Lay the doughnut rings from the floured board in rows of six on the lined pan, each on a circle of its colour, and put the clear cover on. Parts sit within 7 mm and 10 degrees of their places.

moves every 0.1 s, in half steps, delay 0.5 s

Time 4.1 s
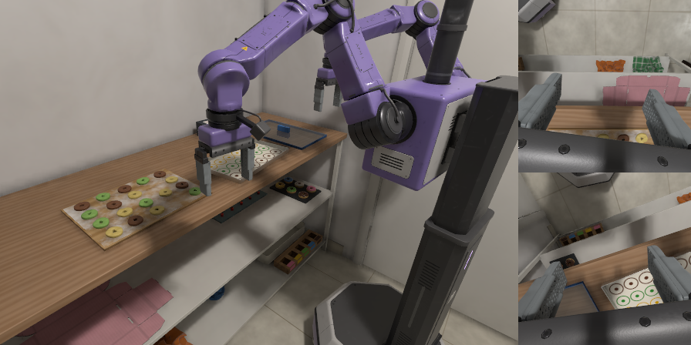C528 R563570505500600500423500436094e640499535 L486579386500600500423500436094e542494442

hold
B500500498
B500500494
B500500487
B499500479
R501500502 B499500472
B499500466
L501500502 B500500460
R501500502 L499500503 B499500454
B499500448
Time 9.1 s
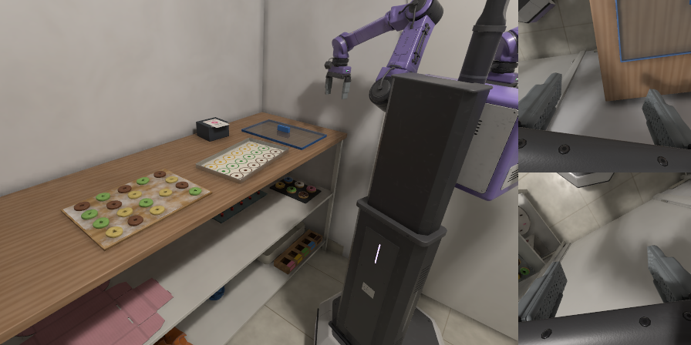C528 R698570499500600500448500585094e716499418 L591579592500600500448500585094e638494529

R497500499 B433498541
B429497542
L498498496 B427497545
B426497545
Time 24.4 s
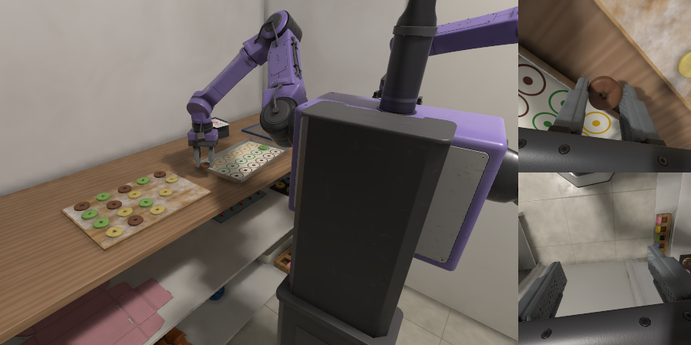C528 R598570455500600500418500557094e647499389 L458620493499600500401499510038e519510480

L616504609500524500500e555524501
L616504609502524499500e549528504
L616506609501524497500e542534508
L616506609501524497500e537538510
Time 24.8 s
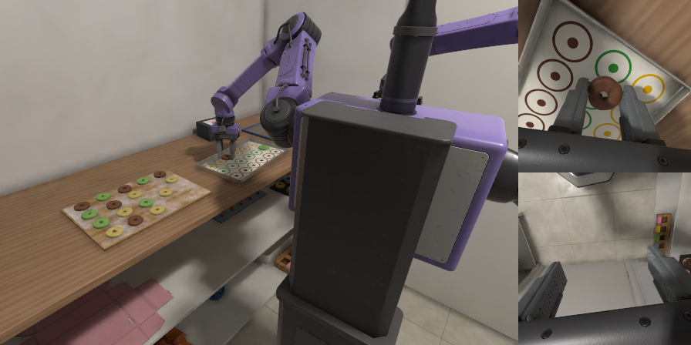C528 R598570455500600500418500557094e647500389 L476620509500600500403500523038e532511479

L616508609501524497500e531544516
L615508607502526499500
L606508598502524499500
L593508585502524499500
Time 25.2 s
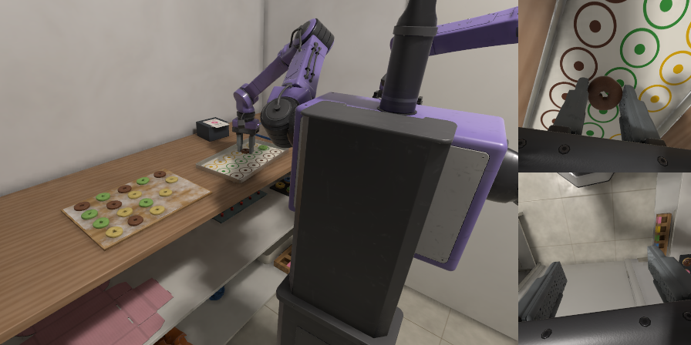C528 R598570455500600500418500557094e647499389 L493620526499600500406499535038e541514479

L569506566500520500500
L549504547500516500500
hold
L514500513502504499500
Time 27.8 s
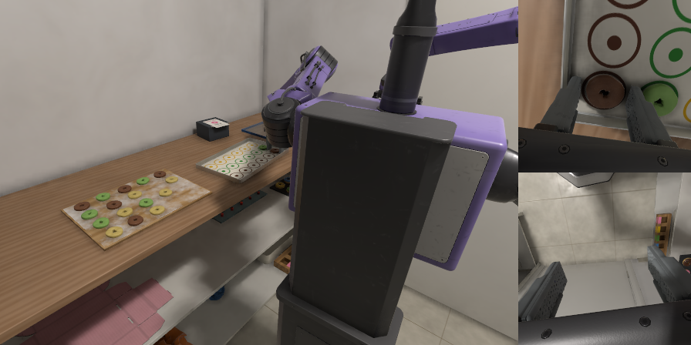C528 R598570455500600500418500557094e647499389 L523630553500600500418500557053e548531486

L383492412e457462491
L380494411e453468495
L380496411e447472498
L380498411e442474500
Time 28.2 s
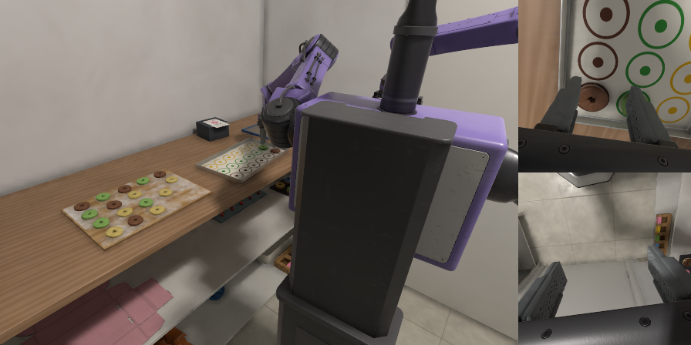C528 R598570455500600500418500557094e647499389 L514622547500600501418500557053e546523482

L382500410e437478501
L382502410e434482502
L383502412e429486502
L383504412e425490502
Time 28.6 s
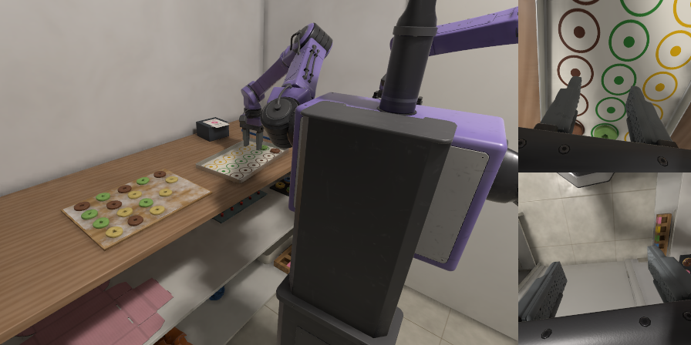C528 R598570455500600500418500557094e647500389 L496620534500600501418500557053e540516481

L383504412e421494500
L380504411e417500500
L380506411
L380506411
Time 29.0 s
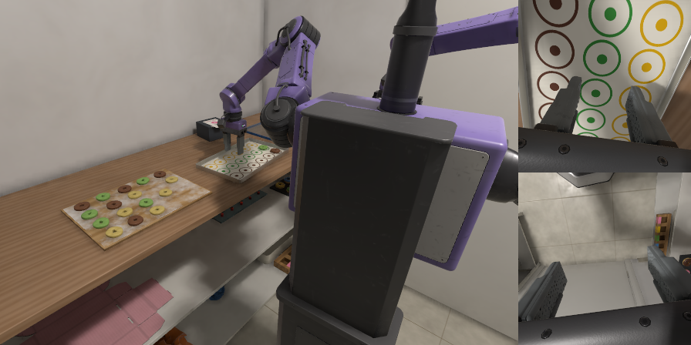C528 R598570455500600500418500557094e647499389 L477619520501600501418500557053e530513481

L382508410
L384506413e410516492
L394508419e419520492
L405506429
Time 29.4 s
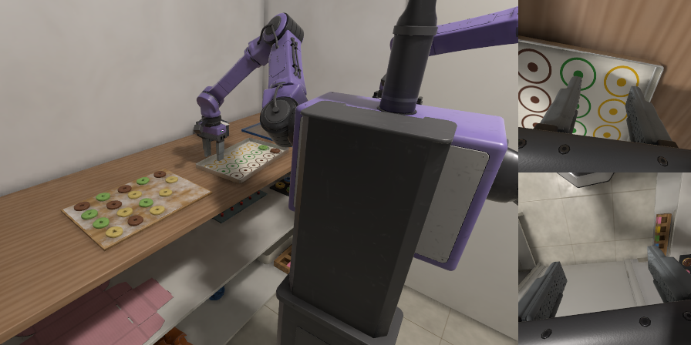C528 R598570455500600500418500557094e647499389 L459620507501600500418500557053e518511481

L429506444
L450504460
L472502476
hold
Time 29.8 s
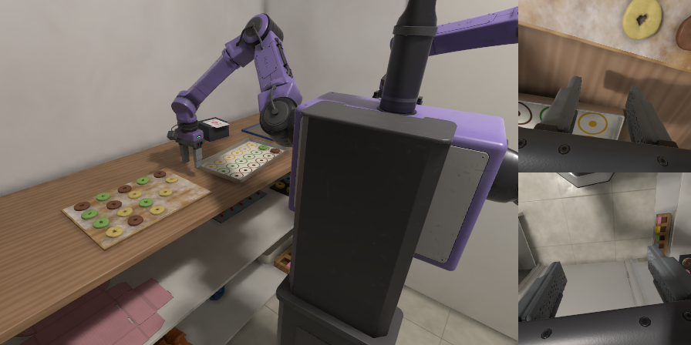C528 R598570455500600500418500557094e647499389 L441621494501600500418500557053e504512480

hold
hold
hold
L501520502
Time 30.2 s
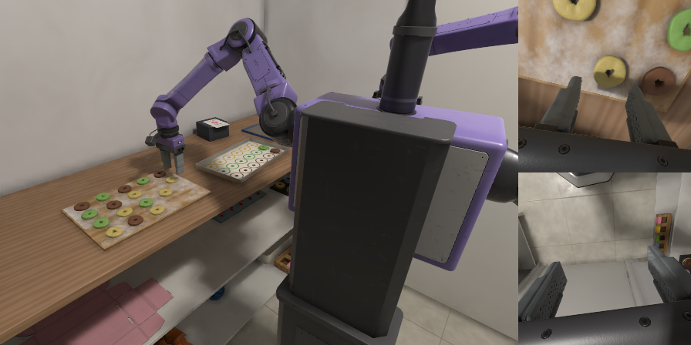C528 R598570455500600500418500557094e647500389 L428622484501600500418500557053e494515478

L501540502
L501550502
L500546500
L500532500
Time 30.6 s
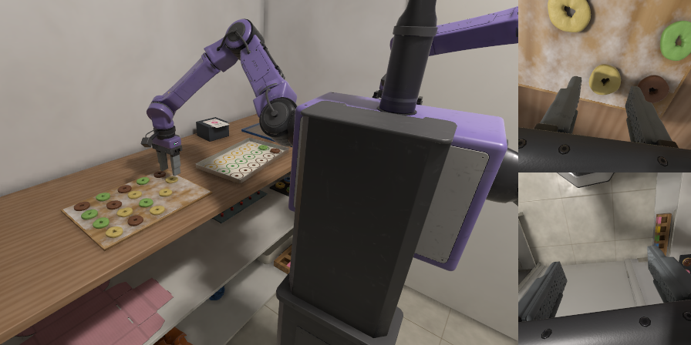C528 R598570455500600500418500557094e647499389 L427622483500600500418500557053e493515478

L500520500
L500510500
hold
hold
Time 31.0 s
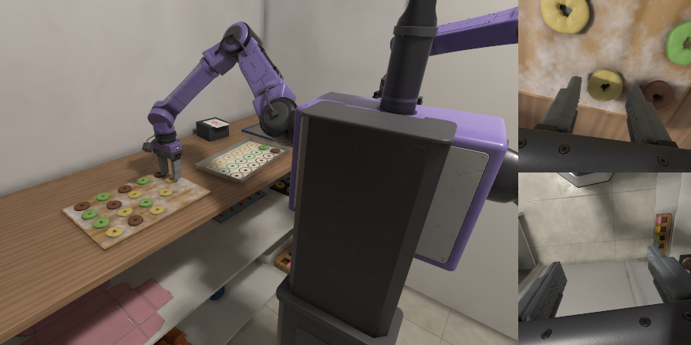C528 R598570455500600500418500557094e647499389 L427627483500600500418500557053e491517479

L500502500500500500483
hold
L502500499
hold
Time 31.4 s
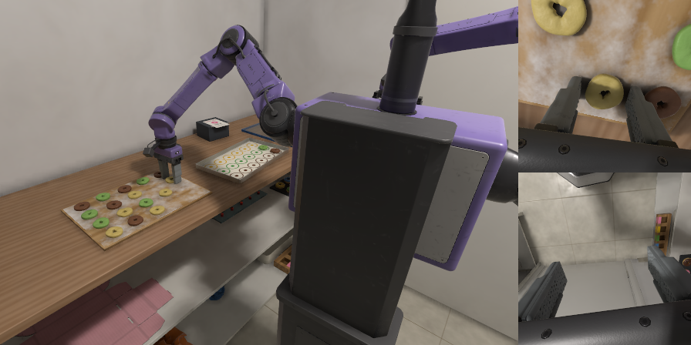C528 R598570455500600500418500557094e647499389 L427631483500600500418500557053e489519479

L502498499
L504482503
L507464510
L522448529e546476506
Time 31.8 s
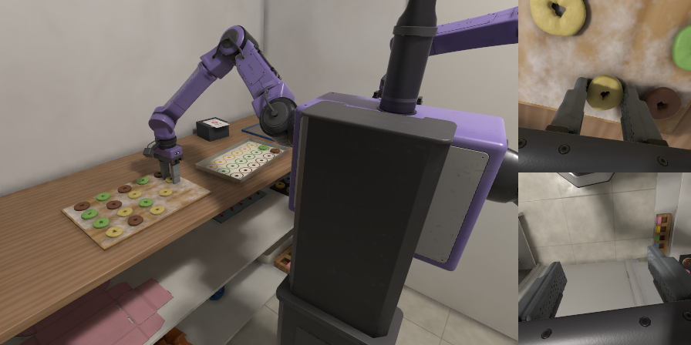C528 R598570455500600500418500557094e647499389 L427631483500600500418500557040e489519479

L540442552
L562450578
L580462599
L589476612e579492518
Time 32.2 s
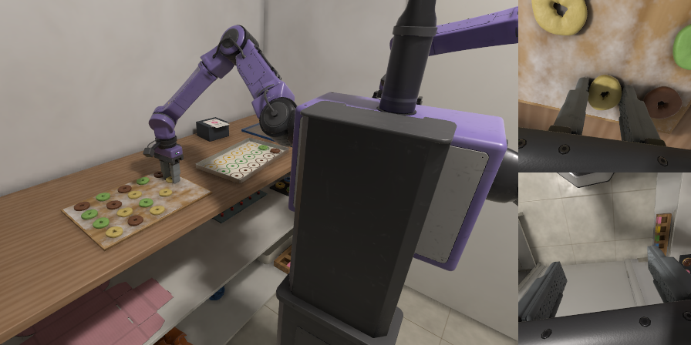C528 R598570455500600500418500557094e647499389 L427630483500600500418500557037e489519479

L594486618e578502521
L595492620e572510522
L596496622e566514520
L596498622e559518519
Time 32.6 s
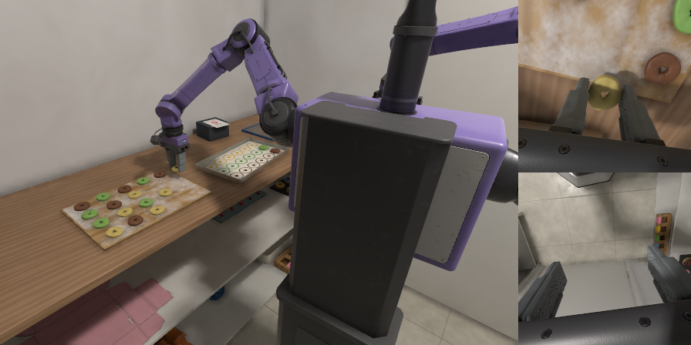C528 R598570455500600500418500557094e647499389 L433622491500600500418500557037e496515480

L596500622e555522519
L596502622e550528519
L598502621e546532519
L598504621e540538520
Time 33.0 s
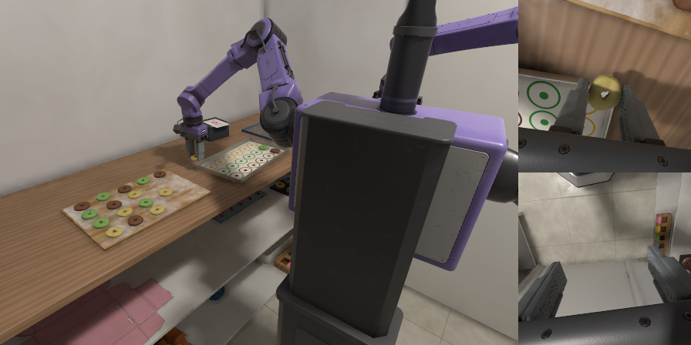C528 R598570455500600500418500557094e647499389 L447620509500600500418500557037e508515483

L598504621e533542521
L595506620e528548524
L595508620
L595508620
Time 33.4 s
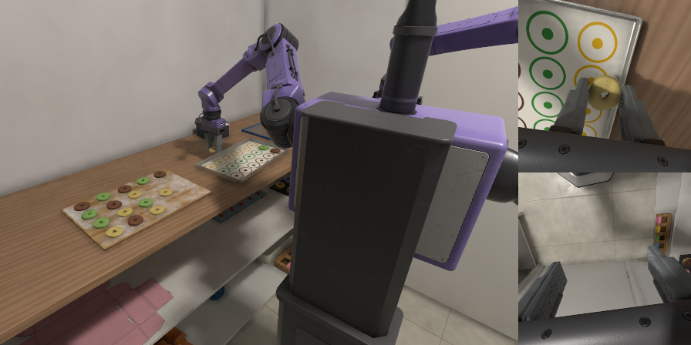C528 R598570455500600500418500557094e647499389 L461620527500600500418500557037e517518486

L595508620
L588508610
L576506596
L557506572
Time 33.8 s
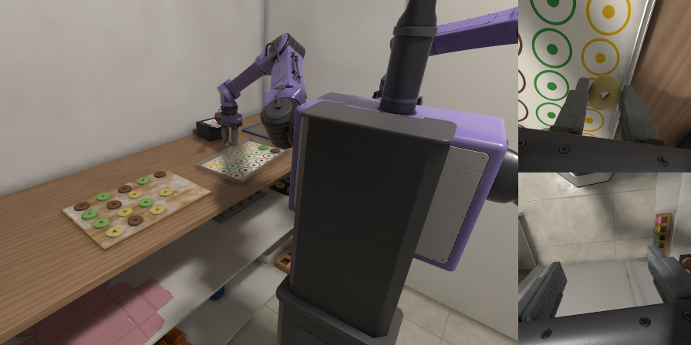C528 R598569455500600500418500557094e647500389 L476620546500600500418500557037e523524489

L539504550
L522502529
hold
hold
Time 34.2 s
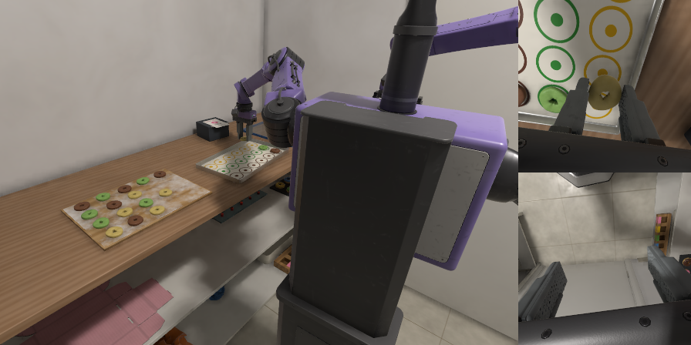C528 R598570455500600500418500557094e647499389 L490622564500600499418500557037e524534493

hold
hold
L500522500
L499542498
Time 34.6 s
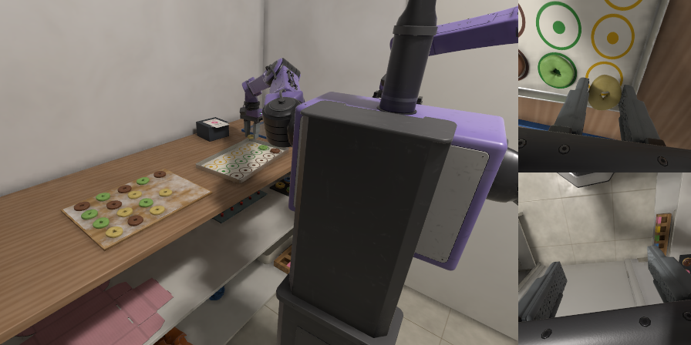C528 R598570455500600500418500557094e647499389 L497622572500600500418500557037e522542495

L499554498e502540508
L498550501e500536504
L500534500
L500520500500500500516
hold
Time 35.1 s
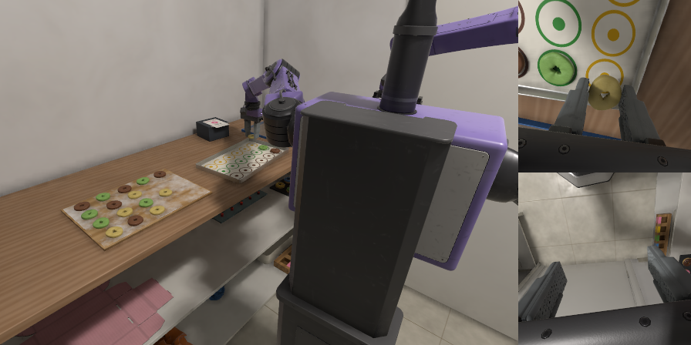C528 R598570455500600500418500557094e647499389 L497623572500600500418500557037e522543496

L500504500
hold
L500498500
L498482496
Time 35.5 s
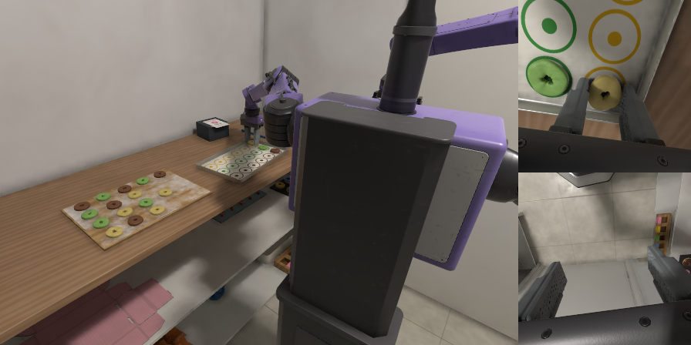C528 R598570455500600500418500557094e647499389 L497630572500600500418500557037e522548496

L491464491
L476446474
L454438454
L429446431
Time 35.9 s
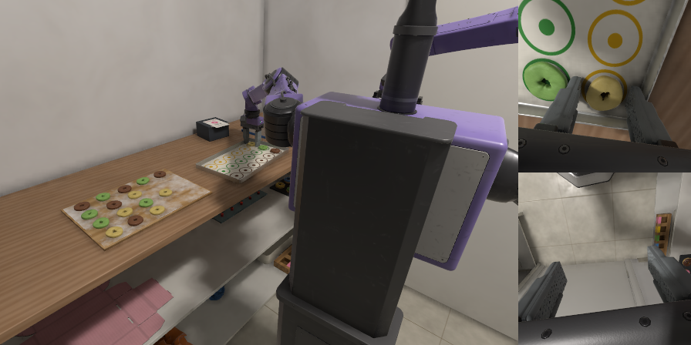C528 R598570455500600500418500557094e647499389 L497632572500600500418500557053e521549496

L408458412e502420477
L395474399
L389484393
L388492391
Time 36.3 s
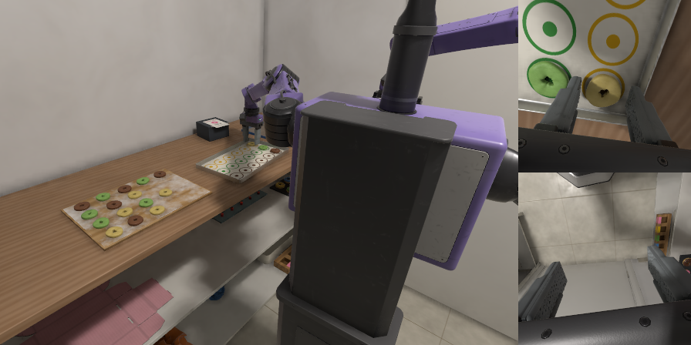C528 R598570455500600500418500557094e647499389 L496628571500600500418500557053e522545496

L387496389e466456481
L387498389e460464482
L387500389e456472484
L386500392e449476483
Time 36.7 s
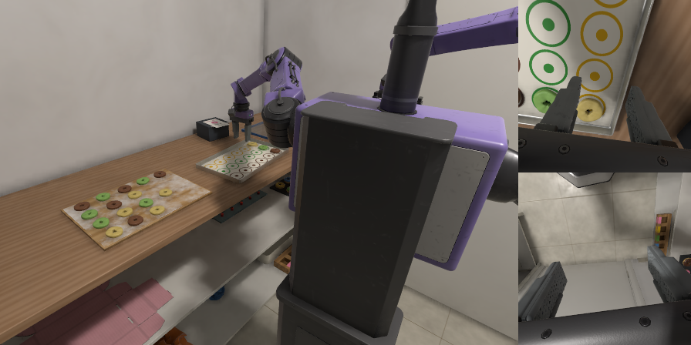C528 R598570455500600500418500557094e647499389 L483621560500600500418500557053e522533493

L386502392e443482484
L386504392e437486483
L387506389e435492482
L387506389e432496481
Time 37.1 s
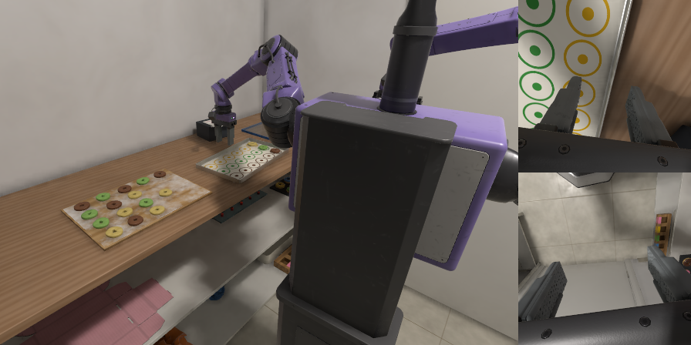C528 R598570455500600500418500557094e647499389 L466619543500600500418500557053e517525490

L388506391e426500479
L388506391e424506478
L389508393e423512476
L397508400e427516476
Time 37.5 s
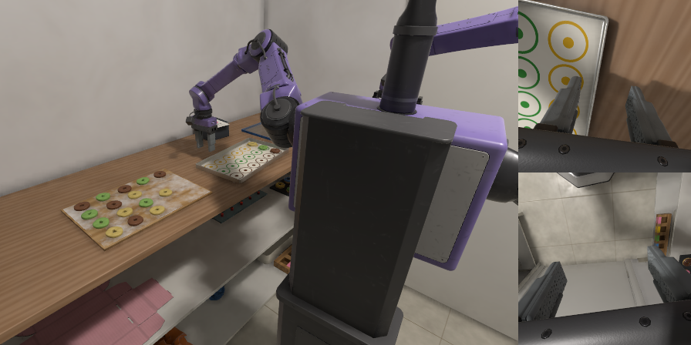C528 R598570455500600500418500557094e647499389 L449620527500600500418500557053e509521487

L411508413e435518479
L432506433
L451504453
L473502473
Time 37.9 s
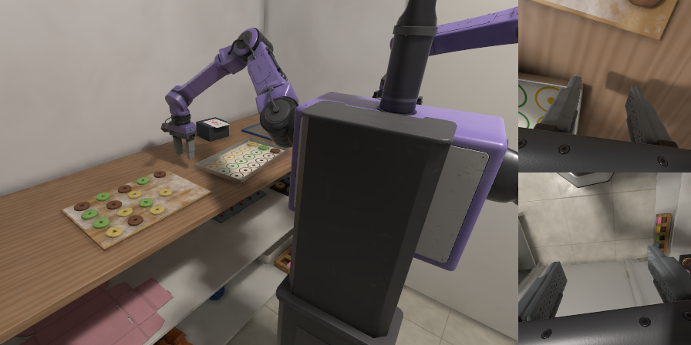C528 R598570455500600500418500557094e647499389 L431621510501600500418500557053e497521484

L486500487
hold
hold
hold
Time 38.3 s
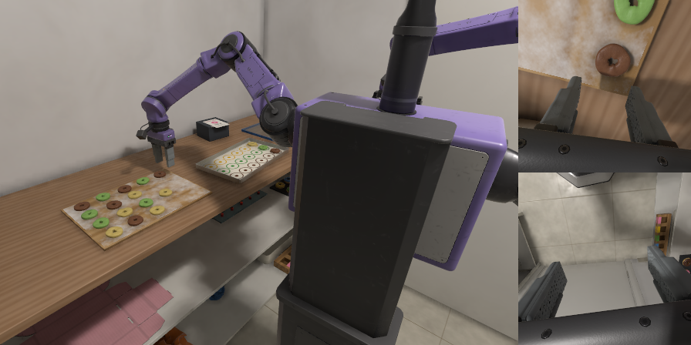C528 R598569455500600500418500557094e647499389 L417622496501600500418501557053e487523481

L500520500
L500540500
L502552499
L500548500
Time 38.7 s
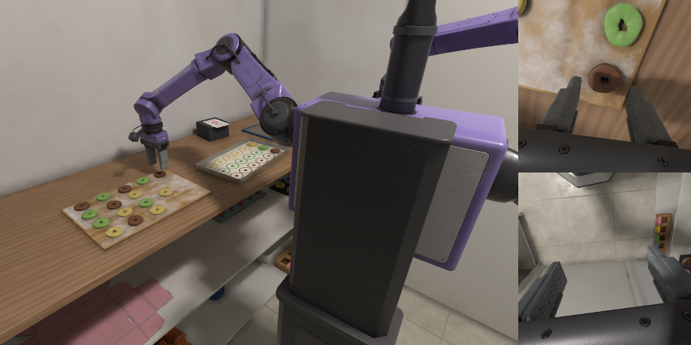C528 R598570455500600500418500557094e647499389 L413622493500600500418500557053e484524480

L500534500
L500520500
hold
hold
hold
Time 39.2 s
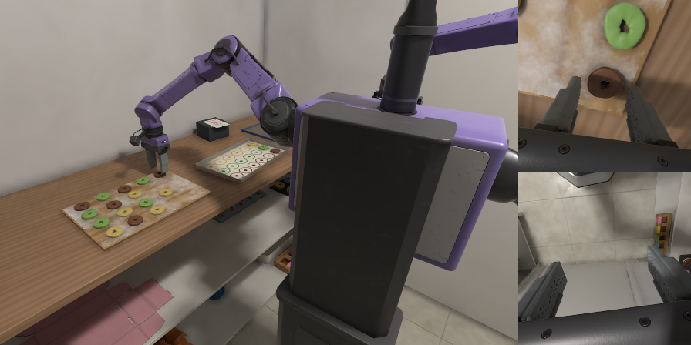C528 R598570455500600500418500557094e647499389 L413626493500600500418500557053e483526480

L500500500501500502484
hold
hold
hold
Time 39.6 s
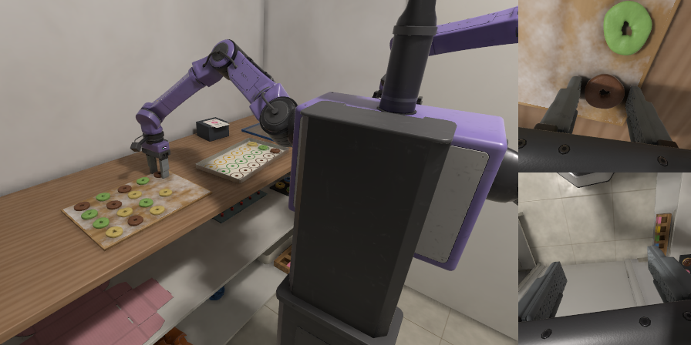C528 R598570455500600500418500557094e647499389 L413631493500600500418500557053e481528480

L502498499
L504482500
L512464505
L532448515
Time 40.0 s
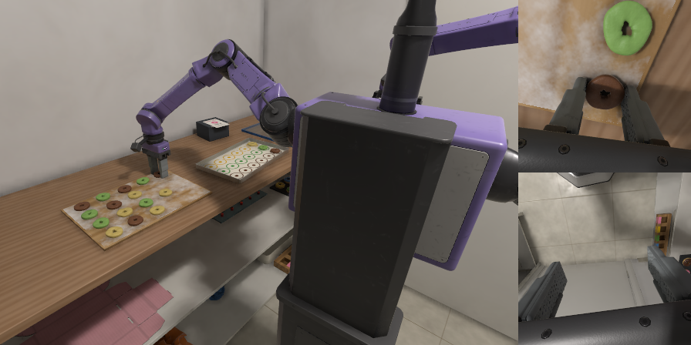C528 R598570455500600500418500557094e647499389 L413631493500600500418500557041e481528480

L559442528
L589450542e582454515
L613462555e596456516
L628476562499500498500e603462517
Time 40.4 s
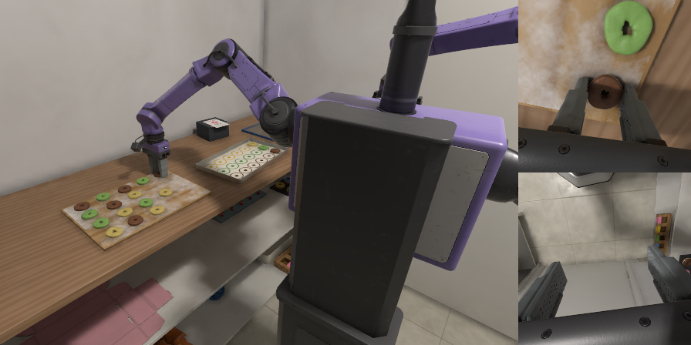C528 R598570455500600500418500557094e647499389 L413630493499600500418500557038e482528480

L637486567e603468513
L639492566e601474509
L641496565e599480505
L639498566e598484502
